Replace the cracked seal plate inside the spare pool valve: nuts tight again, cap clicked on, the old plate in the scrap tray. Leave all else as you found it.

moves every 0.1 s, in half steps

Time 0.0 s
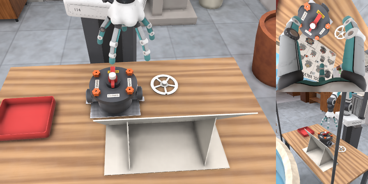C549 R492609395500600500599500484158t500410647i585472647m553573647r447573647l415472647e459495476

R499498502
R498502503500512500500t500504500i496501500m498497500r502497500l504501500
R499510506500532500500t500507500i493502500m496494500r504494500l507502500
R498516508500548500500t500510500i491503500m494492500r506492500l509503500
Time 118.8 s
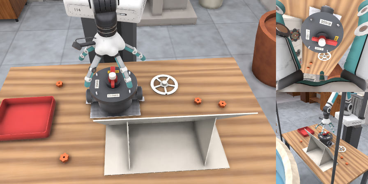C549 R478634393500600500559500581158t500384629i610464630m569595629r430595629l389464630e460499462

hold
R499504502t500501501i498501501m498498502r502498502l503501502
R499520502t500502501i498501502m499498502l502501502
R499540502t500508506i488504509m493490509r507490509l512504509
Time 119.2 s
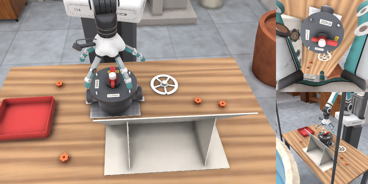C549 R478636393500600500559500581158t500385628i608465632m568594630r432594630l391465631e461499461

R499562502t500501501i500501500m499498501r501498501l501500501
R499572502t500504503i494502504m497496504r503495504l505502504
R498566503t500499499i505498496m502503497r498502497l496499496
R498550503r499502498l497499497
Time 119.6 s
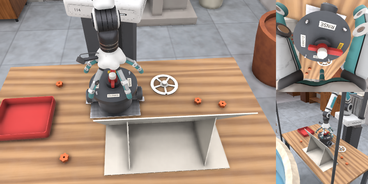C549 R478650393500600500559500581158t500389631i604466635m565590634r435589634l396466635e464504450

R498534503t500498499
R499522502t500502502i499501500m500500499r502498501l501500500
R499512502t500506505i494502503m497496502r504495504l506502503
R499506502t500509507i491503506m495493505r505492506l509503506
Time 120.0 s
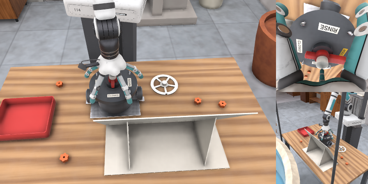C549 R478656393500600500559500581158t500390633i605466634m565590633r436589634l395466633e465507445

Rt500510508i490503507m494492507r506491507l510503507
Rt500511508i489504508m494491508r507491508l511503508
Rt500510507i489504508m493491508r507491508l511503508
Rt500511507i500500499m493490508r506492507l511503507
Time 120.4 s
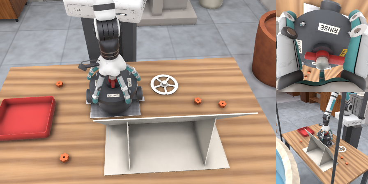C549 R478656393500600500559500581158t500401641i597469640m559582640r441581641l405469641e465507445

Rt500505501i488504505m493491504r507491504l509503503
Rt500517505i470509510m483476509r518475509l526509508
Rt500530507i451515510m471461509r528460508l544514508
Rt500531508i449516510m470459509r530459508l547515508
R496496502t500531508m471460509l546515508
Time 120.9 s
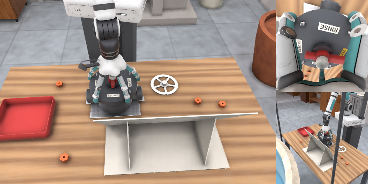C549 R478656393500600500559500581158t500403642i595470640m557579642r443578642l409470642e465507445

R496478502r529461508
R496458502l545515508
R498442503m472461509
R502436504
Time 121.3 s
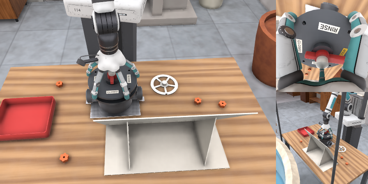C549 R478649393500600500559500581158t500402642i595470640m557579642r443578642l409470642e463504451

R510436506
R524442510
R550454518
R572466527
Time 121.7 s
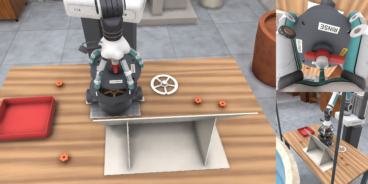C549 R484638395500600500559500581158t500402642i595470640m558579642r443578642l409470642e463500460

R590480533i449514510m473461509
R597490537
R599498537
R599504537
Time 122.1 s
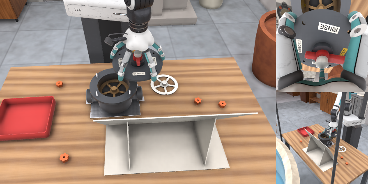C549 R504636402499600500559501581158t500402642i595469640m558579642r444578642l409470642e469499463

R599510537
R598512538
R598514536
R598518536t500532508i448514510r527462508l544514508
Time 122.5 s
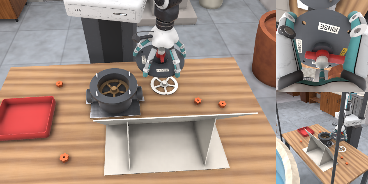C549 R525639410499600500559501581158t500402642i595469640m558579642r444578642l409470642e478502462

R598520536
R597522537
R595524536
R596526535
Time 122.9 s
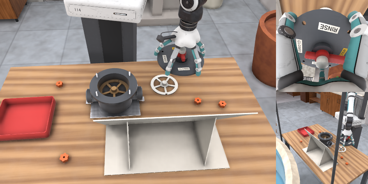C549 R546645417499600500559501581158t500402642i594469640m558579642r444578642l409470642e491508460

R596528535
R596530535
R594532534t501533508i447514509m474462509l544513508
R592534533
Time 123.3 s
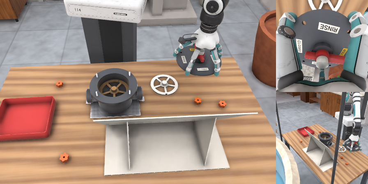C549 R567652425499600500559501581158t500402642i594469640m558579642r444578642l409470642e505516460

R588540532
R578544529
R558542521
R534540514
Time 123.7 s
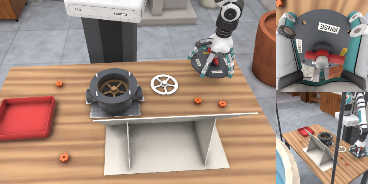C549 R584662430499600500559501581158t500402642i594469640m558579642r444578642l409470642e517527461

R513538506
R502532501t501533508i446514509
R498514499
hold
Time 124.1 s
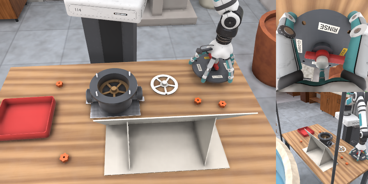C549 R585669431500600500559500581158t500402642i594469640m558579642r444578642l409470642e520532460

R497494501
hold
hold
hold
R498494499t501533508i445513509m475463509r526463508l544512508
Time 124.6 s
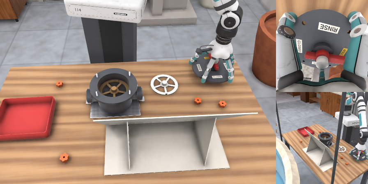C549 R585669431500600500559500581158t500402642i594469640m558579642r444578642l409470642e520532460

hold
hold
Rt501534508i445514509
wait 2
R499500502
R499506502
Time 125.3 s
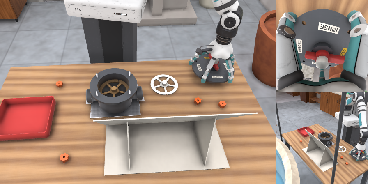C549 R585669431500600500559500581158t500403642i594468640m558579642r443578642l409470642e520532460

R499510502
R497514501t501530508i450514510m478466509r524467509l539511509
R497510501t501513505i478506508m490485506r510485506l517504506
R497500501t500500499i500500501m500500501r500500501l500500501
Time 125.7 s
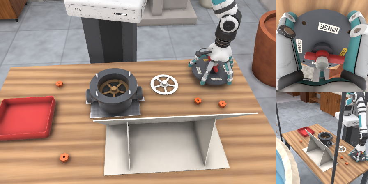C549 R585672431500600500559500581158t500402642i594468640m558579641r443578642l408470642e522534459

Ri501500500m500501500r500501500l499500500
Rt500500499i500499500
Rt500499500i499500499m500500499r500500499l501500499
Rt500498500i500499499m501501499r499500499l500499499
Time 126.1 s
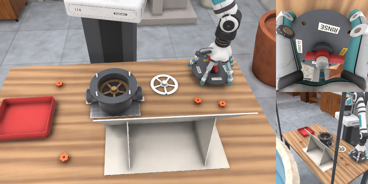C549 R585672431500600500559500581158t500400640i597468639m559581641r442580641l406469641e521534459

Rt500494496i505498495m503504495r497504495l495498495
Rt500491493i511497493m506508493r493509492l488496492
Rt500490492i514496491m508510492r492512491l486496491
Rt500492494i511497493m507509493r493510493l488497493
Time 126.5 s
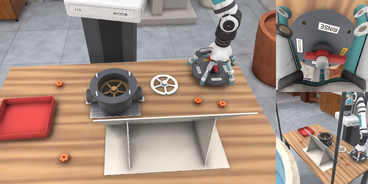C549 R585672431500600500559500581158t500391634i606465633m564588634r436588634l396466634e521534459

Ri505499497m503505497r497505497l494499497
Ri500501500m500501499r499501499l498500499
Ri498501501l501500500
Ri497501502l502500501
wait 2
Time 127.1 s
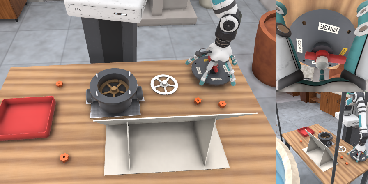C549 R585672431500600500559500581158t500387630i608465631m566591632r433591632l392465632e521534459

R497478501500504500500
R496456500500506500500
R483446494500506500500
R465448488500506500500t500503502i498501501m499498501r501498501l502501501
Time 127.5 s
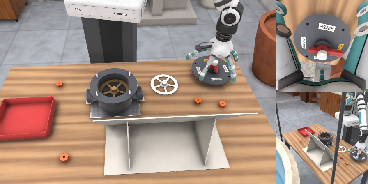C549 R583664430500600500562500579158t500387630i608465632m566591632r433591632l392465632e518529460

R443452482500508500500t500506505i494502503m497495503r504495503l506502503
R430456476500510500500t500509508i491503506m495493506r505493506l508503506
R422462474500512500500t500511508i490503507m494492507r506492507l510503507
R421468473500510500500t500511508i490503508m493491508r507491508l510504508
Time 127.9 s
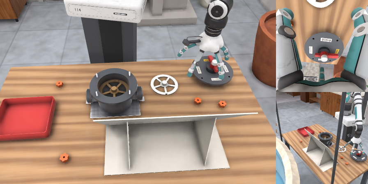C549 R568655425501600500568500574158t500398639i599468638m561583639r439584638l402468638e508519460

R421472473499510502500t500511507i489504508m493490508r507490508l511504508
R421472473499510502500t500511506i489504507m493490507r507490507l511504507
R419474475500510500500t500509504i488504505m493490505r507490505l512504505
R418474474502510501500t500507502i488504503m493490502r507490503l512504503
